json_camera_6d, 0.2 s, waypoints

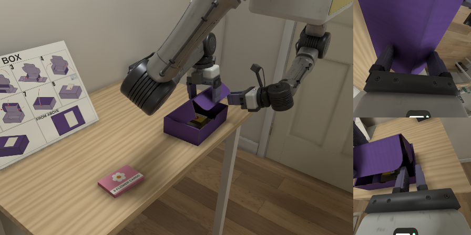R 201 -69 1139, -79 -1 61, 57 -36 74, 18. L 92 -72 1058, 9 90 43, 83 17 -53, 79. Base. Camera 1408, 5 -86 -51
{"right": {"position": [0.201, -0.069, 1.139], "rotation": [-0.212, -0.932, -0.293, 0.572, -0.361, 0.736], "gripper": 0.018}, "left": {"position": [0.092, -0.072, 1.058], "rotation": [0.545, -0.404, 0.734, 0.833, 0.168, -0.526], "gripper": 0.079}, "base": [0.000, 0.000, 0.000]}

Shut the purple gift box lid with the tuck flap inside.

{"right": {"position": [0.230, -0.091, 1.157], "rotation": [-0.273, -0.889, -0.367, 0.546, -0.458, 0.702], "gripper": 0.024}, "left": {"position": [0.094, -0.070, 1.058], "rotation": [0.545, -0.402, 0.735, 0.835, 0.185, -0.518], "gripper": 0.076}, "base": [0.000, 0.000, 0.000]}
